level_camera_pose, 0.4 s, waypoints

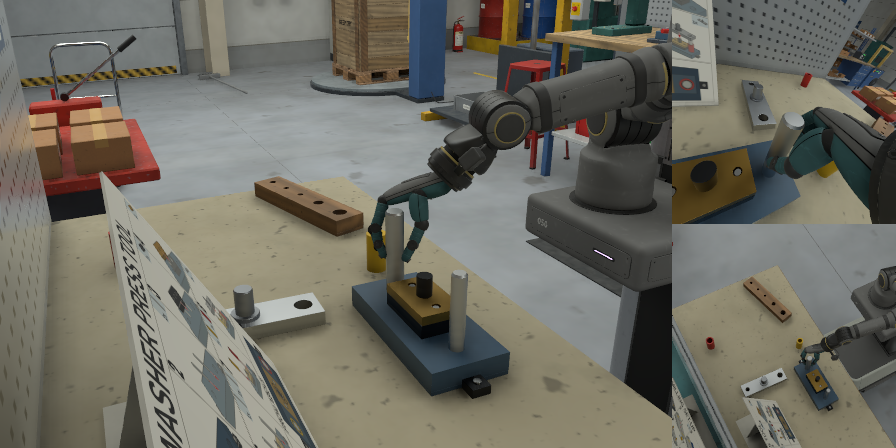R 65 357 763, -19 90 -38, -91 -1 42, 16, tips 12 23 104, 19 52 105, 4 52 105. Base. Camera 442, -1 38 92, 100 3 0
R516589441481590462409499542016t500500500i500500500m500500500 B500500500

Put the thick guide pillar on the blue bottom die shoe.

R516592441481590462409499542002t502523492i499490497m500487493
